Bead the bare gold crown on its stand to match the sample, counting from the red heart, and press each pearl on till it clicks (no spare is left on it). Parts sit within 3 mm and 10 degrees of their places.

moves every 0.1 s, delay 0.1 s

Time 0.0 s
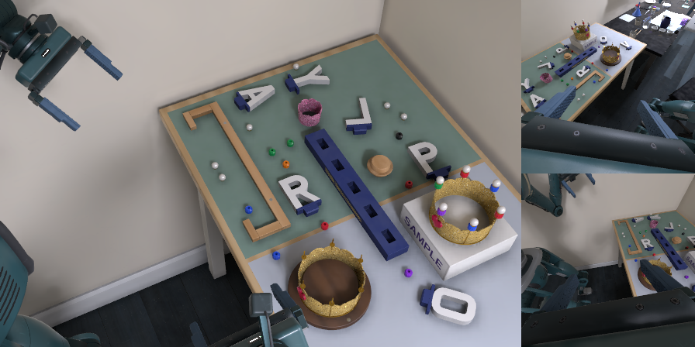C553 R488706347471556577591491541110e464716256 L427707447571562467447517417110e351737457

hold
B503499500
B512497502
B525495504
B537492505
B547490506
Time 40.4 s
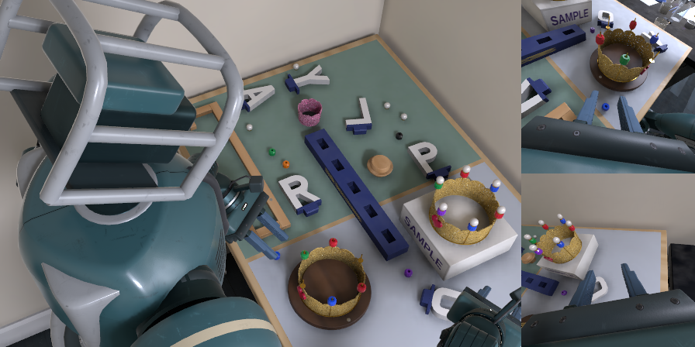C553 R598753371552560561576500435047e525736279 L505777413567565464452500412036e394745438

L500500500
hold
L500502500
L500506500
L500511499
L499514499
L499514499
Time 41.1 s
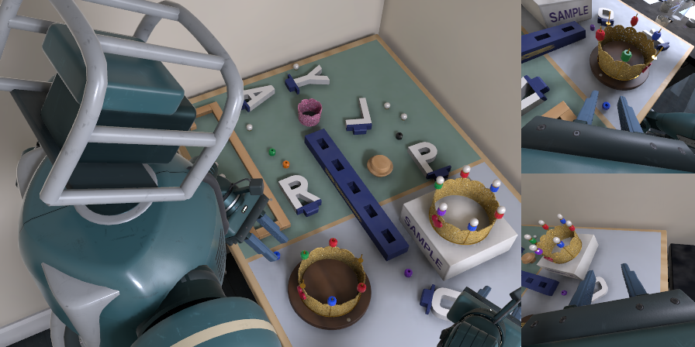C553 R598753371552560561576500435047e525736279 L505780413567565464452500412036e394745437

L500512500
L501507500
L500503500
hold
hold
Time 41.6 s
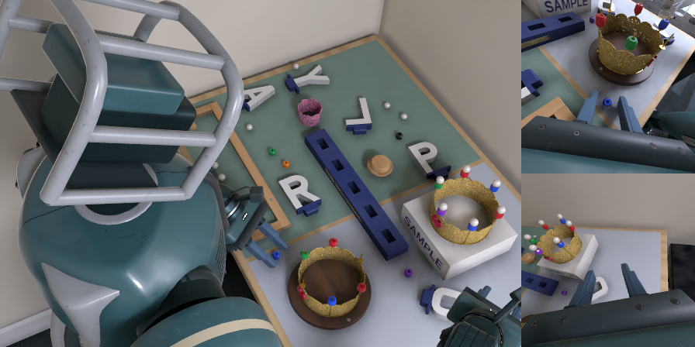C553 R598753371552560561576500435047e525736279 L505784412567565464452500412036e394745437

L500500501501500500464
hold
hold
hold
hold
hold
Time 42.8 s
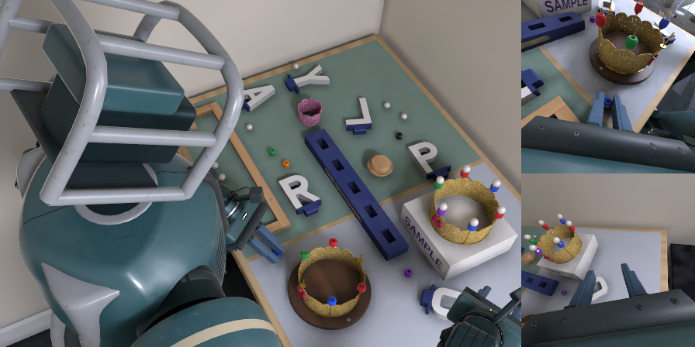C553 R598753371552560561576500435047e525736279 L505784413567566464452500412015e394745437

L500483500
L500472500
L502462500
L505454499
L515455496499501500500
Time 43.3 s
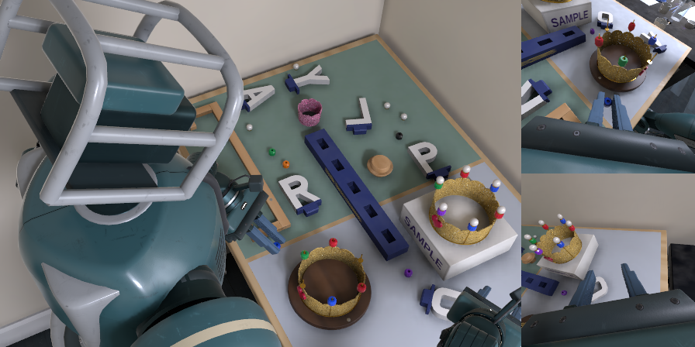C553 R598753371552560561576500435047e525736279 L506768412567566464452501412015e396746438

L529464492499502500500
L541476489500503500500
L547487487500503500500
L550493485500504500500
L550495484500504500500
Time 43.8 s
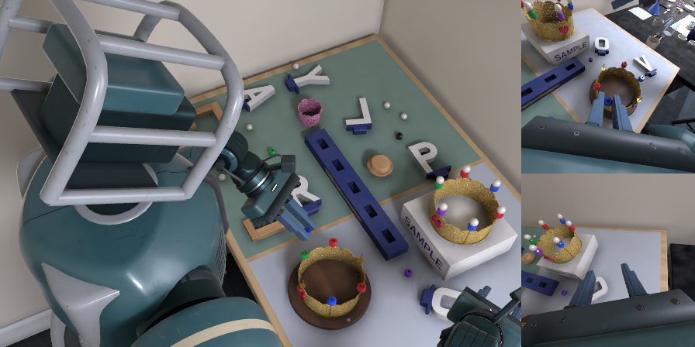C553 R598753371552560561576500435047e525736279 L527756406564566461448500414015e426756438

L546496484500503500500
L539498486500502500500e542501489
L527502490
L513508495500501499500
L504509499
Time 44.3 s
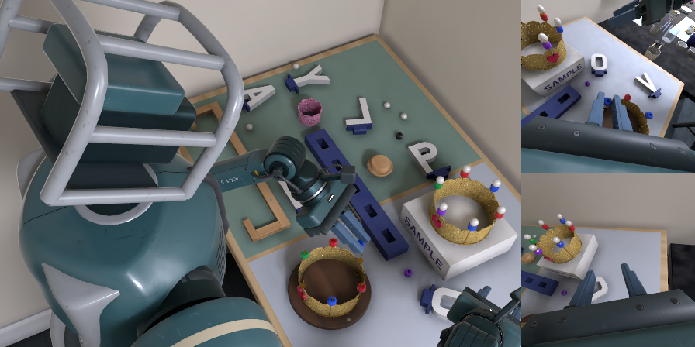C553 R598753371552560561576500435047e525736279 L544756400563566459445500416015e445757434

hold
hold
hold
L499501500
L499502500
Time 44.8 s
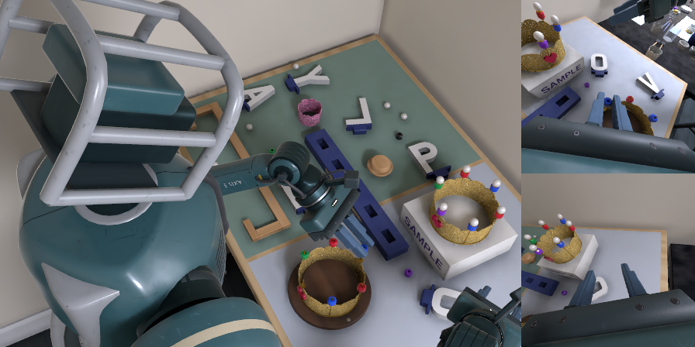C553 R598753371552560561576500435047e525736279 L544758400563565458445500417015e444757434

L500504500
L500505501
L500505500
L500504500
L500504500
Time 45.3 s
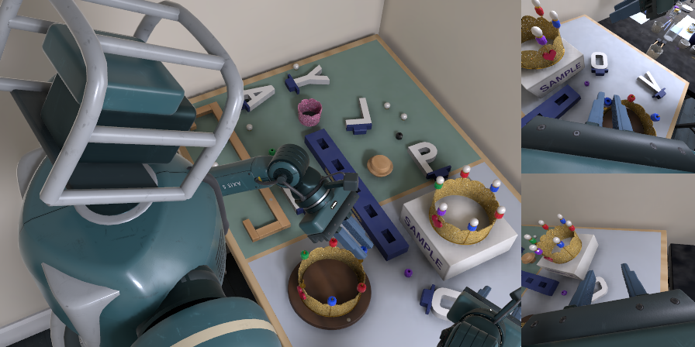C553 R598753371552560561576500435047e525736279 L544760400563565458445500417015e443757434

L500503500
L500504500
L500504500
L500505500
L500505500
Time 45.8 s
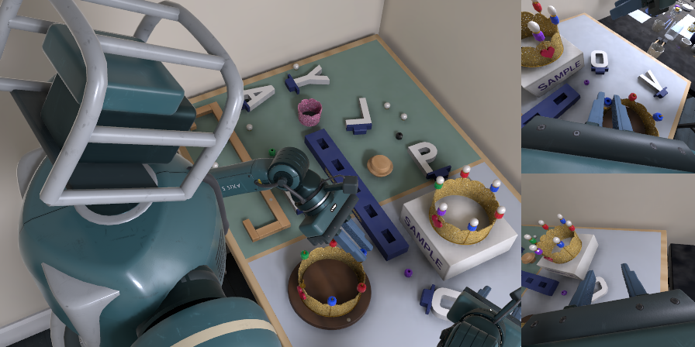C553 R598753371552560561576500435047e525736279 L544762400563565458445500417015e442757434

L500506500
L500506500
L500505501
L500505501
L500505500
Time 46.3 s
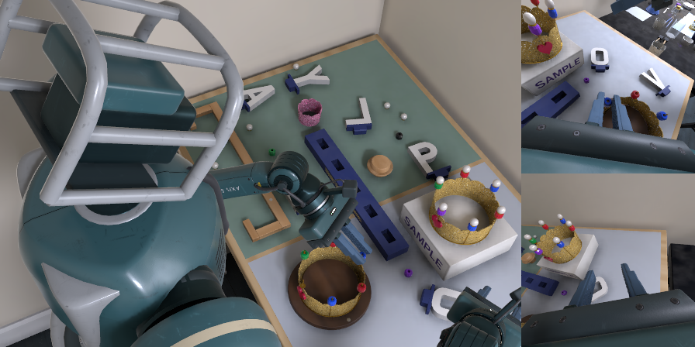C553 R598753371552560561576500435047e525736279 L544765400563565458445500417015e441757434

L500504500
L500502500
hold
hold
R499495501 L500500500500500500515
R498492503500499500497 L500499500
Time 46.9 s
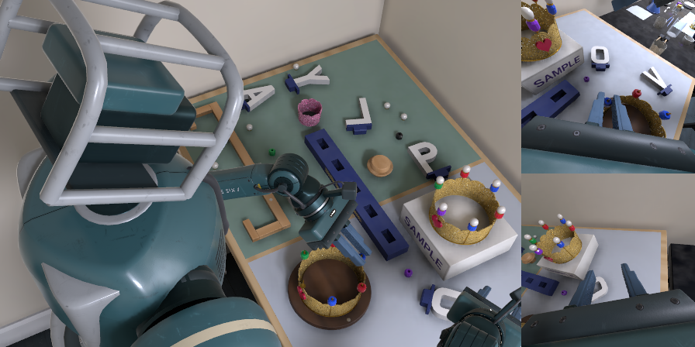C553 R598753371551560561576500435047e525736279 L544766400563565458445500417015e440757434

R493496509500496500500 L500494500
R486503515500492500500 L499488501
R481509521500487500500 L497479507500499500500
R479513524499484500497 L495474516500497500500
R479516524499483500500 L491478532500493499500e492499509
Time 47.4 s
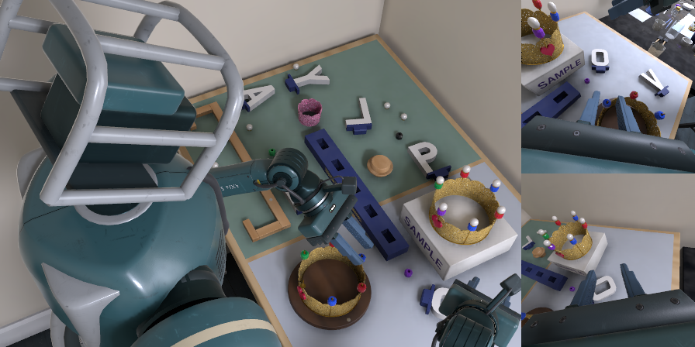C553 R592754378542560567585500447041e527735281 L543760402564565459446500416030e442756436

R478516524500482500500 L486487546499488499503e478499509
R478515523500482500500 L483492553499485498500e471499509
R477515523500482500496 L483492554499484497503
R477515523499482500500 L484493554499484498500
R478515523499483500500 L484493553499485498500
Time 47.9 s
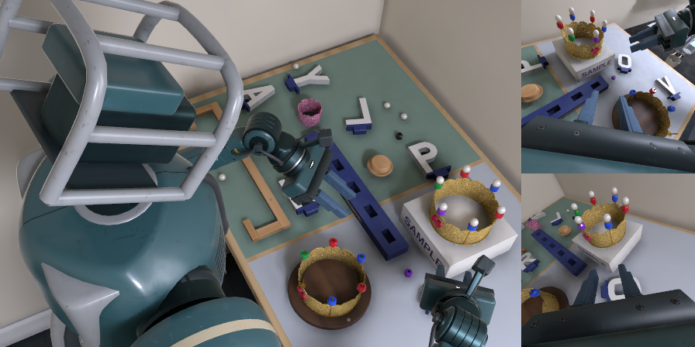C553 R580762391518561577597500477037e530736287 L536753427574562474467500406034e429755441

R478515523500483500500 L485494548499486498500
R478517522500483500500 L487496540499489498500e483497501
R482520518500488500500 L492501525500493499500
R488523514500494500500 L496507512
R493520507 L499507504
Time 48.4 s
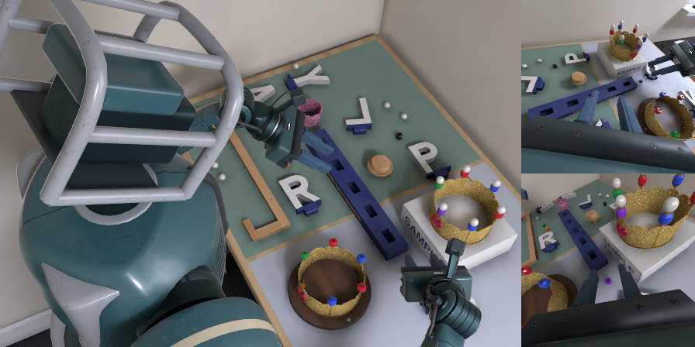C553 R570773402497561579600500504037e531739296 L530752448579560488486500401034e421754443

R497514502
R499508500
hold
hold
hold
